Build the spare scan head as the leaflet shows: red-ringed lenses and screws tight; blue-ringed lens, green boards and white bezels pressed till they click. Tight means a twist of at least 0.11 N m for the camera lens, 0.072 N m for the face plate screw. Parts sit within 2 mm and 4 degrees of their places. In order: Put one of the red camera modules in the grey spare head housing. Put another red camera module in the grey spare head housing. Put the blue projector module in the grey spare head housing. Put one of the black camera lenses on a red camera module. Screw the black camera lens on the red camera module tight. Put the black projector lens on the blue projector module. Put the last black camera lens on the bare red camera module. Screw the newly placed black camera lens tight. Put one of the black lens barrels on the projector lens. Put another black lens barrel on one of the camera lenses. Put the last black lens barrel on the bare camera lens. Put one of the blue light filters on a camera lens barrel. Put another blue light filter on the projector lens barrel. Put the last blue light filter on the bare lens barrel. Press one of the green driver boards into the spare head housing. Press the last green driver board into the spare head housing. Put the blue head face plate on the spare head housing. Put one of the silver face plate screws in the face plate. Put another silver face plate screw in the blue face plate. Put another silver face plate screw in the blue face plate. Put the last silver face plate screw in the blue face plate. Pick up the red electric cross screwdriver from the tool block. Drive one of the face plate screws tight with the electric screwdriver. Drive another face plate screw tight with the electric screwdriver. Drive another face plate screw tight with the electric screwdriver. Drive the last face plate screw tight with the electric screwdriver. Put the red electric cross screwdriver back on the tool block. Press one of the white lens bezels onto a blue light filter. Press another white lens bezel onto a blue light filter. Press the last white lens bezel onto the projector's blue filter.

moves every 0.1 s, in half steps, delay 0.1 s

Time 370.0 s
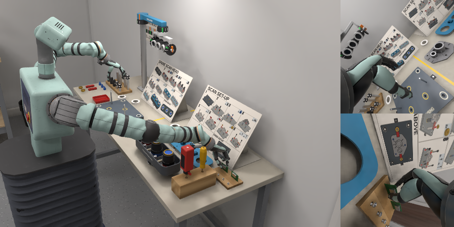C527 R566729562530582450586500551008t513525605i513555605m505537562e479664528 L424668684500600500410500457071t513503605i518419606m503418605e332633696

Rt500505500i500495500
Rt499505500i500495500
Rt499505500i500495500
Rt500504499i500496499
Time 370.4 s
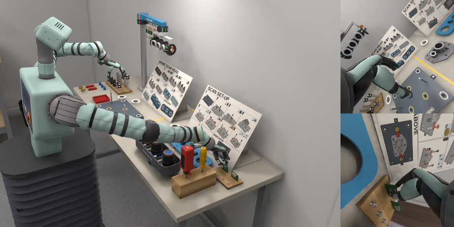C527 R566729562530582450586500551002t513529605i513551606m505537562e479664528 L424668684500600500410500457071t513503605i518419606m503418605e332633696

R499498499t501509497i501492497m500500498
Rt502513494i503487494m500500497
Rt502513495i502487495
Rt502515495i502486495m500500497
